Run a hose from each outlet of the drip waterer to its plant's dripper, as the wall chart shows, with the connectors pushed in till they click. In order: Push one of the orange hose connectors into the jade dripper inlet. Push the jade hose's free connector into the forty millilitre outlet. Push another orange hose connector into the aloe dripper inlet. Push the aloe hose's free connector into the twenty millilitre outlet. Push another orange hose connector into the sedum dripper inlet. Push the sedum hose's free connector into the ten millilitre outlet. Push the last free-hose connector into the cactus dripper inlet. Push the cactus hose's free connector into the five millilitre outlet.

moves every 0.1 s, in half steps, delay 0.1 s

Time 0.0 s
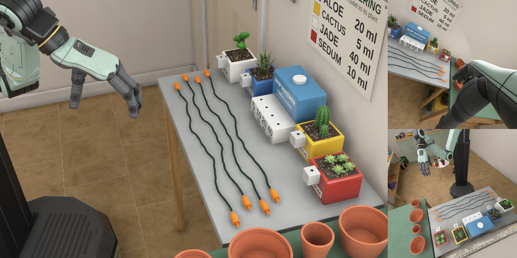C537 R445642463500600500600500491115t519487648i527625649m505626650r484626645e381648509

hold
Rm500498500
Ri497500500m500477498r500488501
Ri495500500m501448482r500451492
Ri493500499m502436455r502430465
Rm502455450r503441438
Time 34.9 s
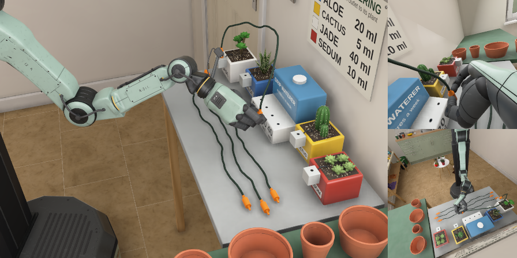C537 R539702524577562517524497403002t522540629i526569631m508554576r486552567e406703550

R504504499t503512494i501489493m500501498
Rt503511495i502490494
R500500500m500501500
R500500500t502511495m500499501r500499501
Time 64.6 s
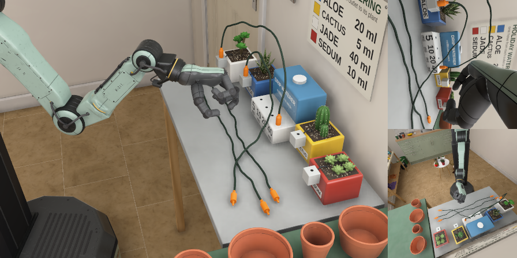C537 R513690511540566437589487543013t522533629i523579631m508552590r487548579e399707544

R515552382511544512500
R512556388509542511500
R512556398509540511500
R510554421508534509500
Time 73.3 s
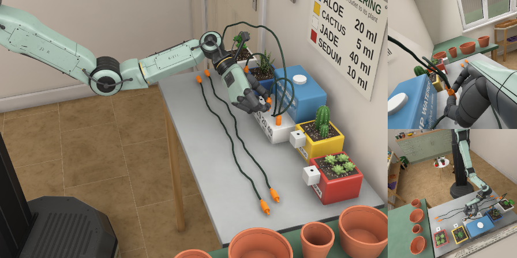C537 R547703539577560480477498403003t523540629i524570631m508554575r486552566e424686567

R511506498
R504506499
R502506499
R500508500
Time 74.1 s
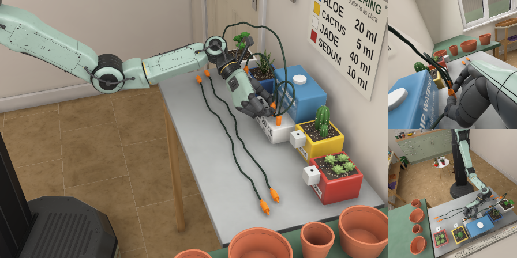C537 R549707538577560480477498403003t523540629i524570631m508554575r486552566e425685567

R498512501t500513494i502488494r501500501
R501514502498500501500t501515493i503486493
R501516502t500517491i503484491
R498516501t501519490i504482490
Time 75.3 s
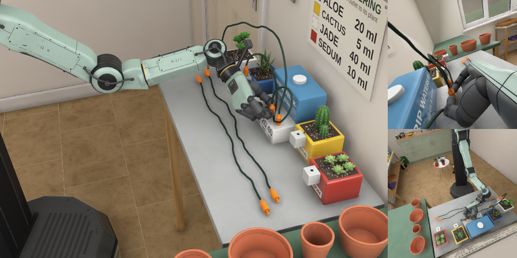C537 R549709538578559480477498403002t524540629i524570631m508554575r487552567e425685567

hold
R504530502
hold
hold
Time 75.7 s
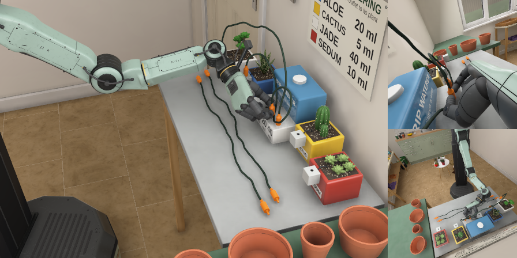C537 R549709538578559480477498403002t525540629i524570630m508554575r487552567e425685567

hold
hold
hold
hold
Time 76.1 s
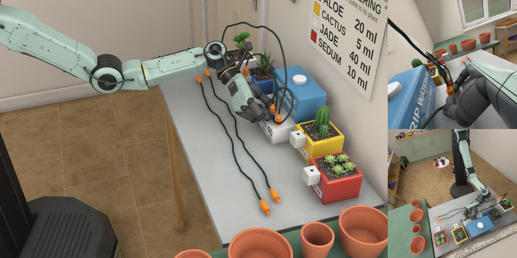C537 R549710538578560480477498403002t525540629i524570630m508554575r487552567e425686567

hold
hold
R502508503t500516492i503485492
R502500503t500505498i501495498
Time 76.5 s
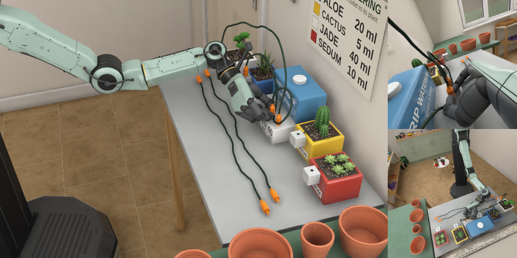C537 R549710538578560480477498403002t525541629i524570630m508554575r487552567e425686567

R504498502t500499500i500501500
hold
Rt500498500i500501500
Rt500498500i500501500
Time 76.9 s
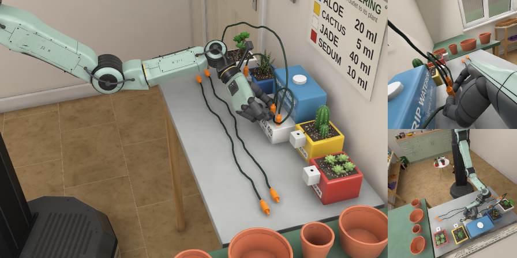C537 R549710539577560480477498403004t525540629i524571631m508554575r487552567e425686567

Rt500496500i499503500
Rt499493500i499508499m500499505r500498504
Rt498496500i499509500m500499507r500498506
Rt498498500i499505500m500500507r500499506
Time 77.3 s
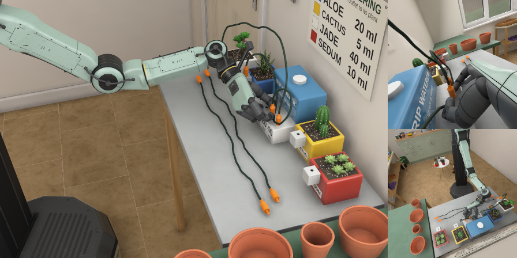C537 R549710539577560480477498403013t524534629i523579630m508553580r487550571e425685567

Rt498500500i500501500m500500507r500499507
R497500499i500499500m500500507r500499506
R494498502i500499500r500499505
R489496502m500500503
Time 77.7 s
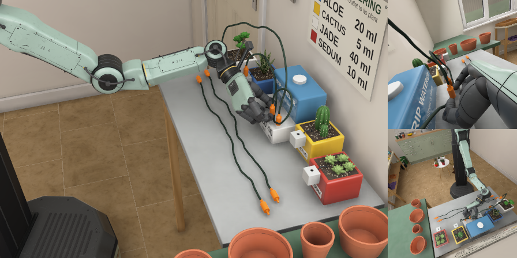C537 R549710539577560480477498403014t523534629i523580630m508553587r487549578e425686567

R488494503
R485492503
R488492503
R492496503
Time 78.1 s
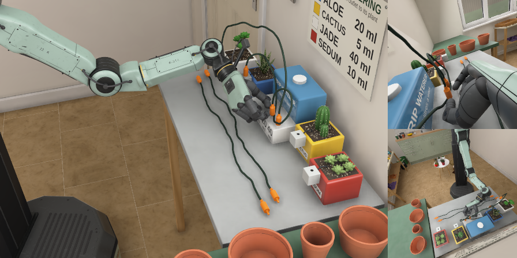C537 R546708539577560480477498403014t522534629i523580630m508553589r487549579e423688567

R496498501
hold
hold
hold
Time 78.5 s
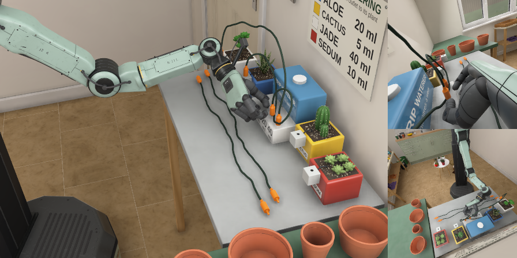C537 R545708540577560480477498403014t522534629i523580630m508553589r487549579e422689567

hold
R506500498503502501500
R509498496507502503500
R513498494508502504500
R517498493509504506500t500501500i500499500
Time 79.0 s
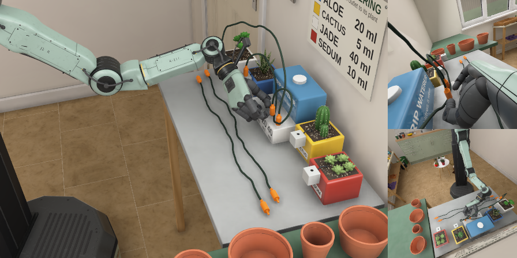C537 R547708539576562481475501403014t522534629i523580630m508553589r487549579e424686567

R516496494509504506500t500505500i501495500
R509498496508502504500
R505500497i501495500
Ri500495500
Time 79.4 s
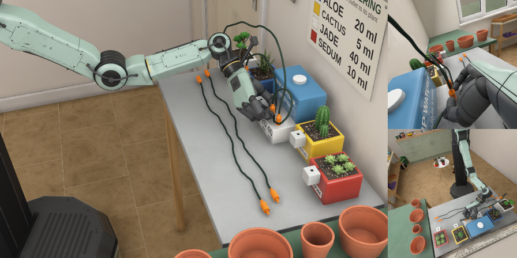C537 R549708538574565483473505404007t522538629i524575630m508553589r487549579e428682567

Ri500495500
Rt500502500i500495500
Rt500498500i500499500
Rt501506496i502493496m500500498r500500498
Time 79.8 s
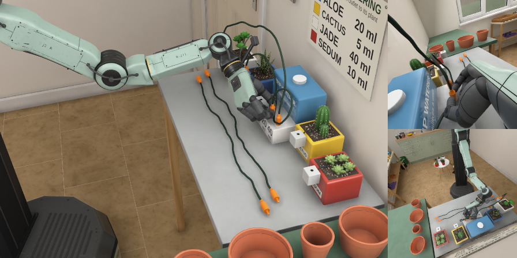C537 R550708538574566483473505404004t522539629i524570631m508553589r487549579e428682566

Rt502514492i503486491m500500496r500500496
Rt503520489i504482488
Ri503483489m500500496r500500497
Rt502520490i504481489m500500496r500500497
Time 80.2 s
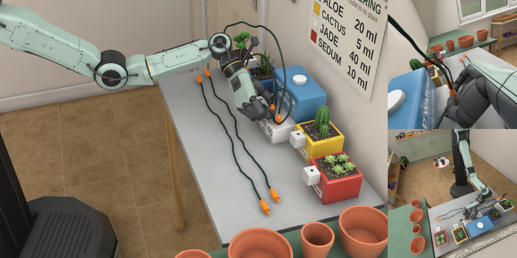C537 R550708538574566483473505404003t523540628i524570630m508553585r487549576e428682566

Rm500500496r500500497
Rm500500496r500500497
Rt502516492i503483490m500500496r500501497
Rt501512495i502487493r500501497
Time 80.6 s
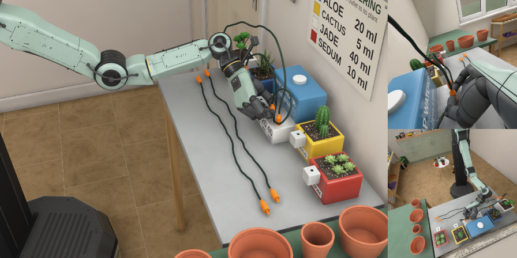C537 R550708538574565483473505404002t522540628i525570630m508553580r487549572e428682566

Rt501508497i501491495m500500497r500501497
Rm500501497r500501497
hold
R498500501r499502499
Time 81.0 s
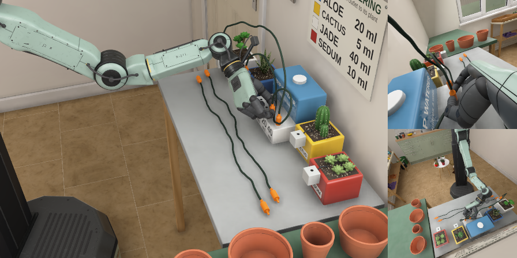C537 R550708538574565483473505404003t522540628i524569630m508554576r487551568e428682566

R498494501
R501488502t501511496i502489494
R501480502t502513494i503487492
R501478502498500501500t502515493i503485491
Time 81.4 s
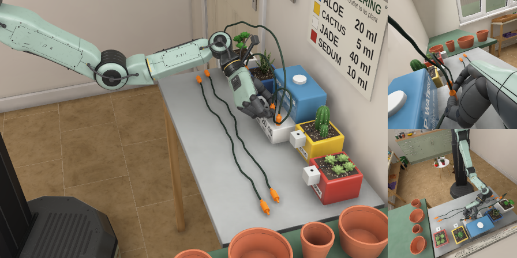C537 R550706538574565483473505404003t522540628i524569631m508554576r486552567e428681566

R507488500495498503500t502516492i503484490
R516494499493498504500t502517492i503483490
R516498499493498504500
R513498501
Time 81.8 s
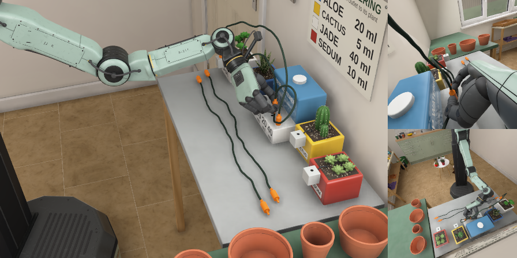C537 R552704538572567481475500403002t521541628i526569631m508554576r486552567e431677567

R507500500497500502500
R504498499
hold
hold
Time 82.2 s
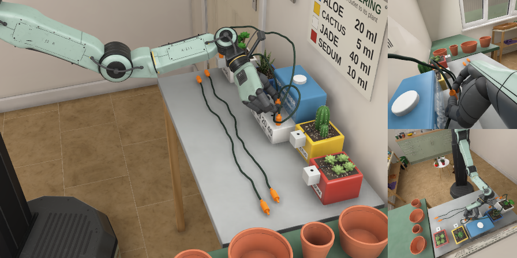C537 R553704538571567480475499403002t521541628i525569631m508554576r486552567e433675567

hold
R492500503500500493500
R483502504499502484500
R479506504497502481500t503518491i503482489
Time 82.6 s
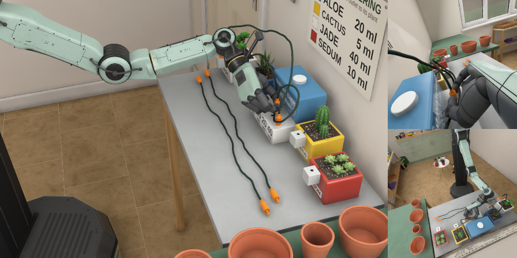C537 R552704538574565480474500403002t521541628i525569631m508554576r486552567e432677567

R482508505497502481500t503519490i503481488
R491510504498502482500t504520490i504480488
R498512501498502487500
R506508498498500489500
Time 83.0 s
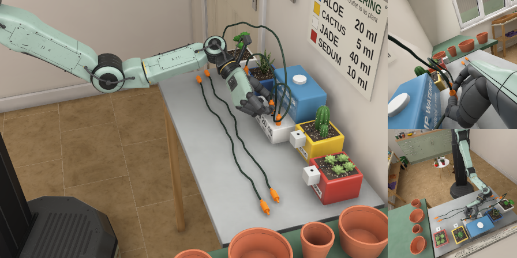C537 R550705539582553478473501404002t521541628i524569631m508554576r486552567e425685568

R512504497496500491500
R514502496496500491500
R512500497497500492500
R508496497501500502500
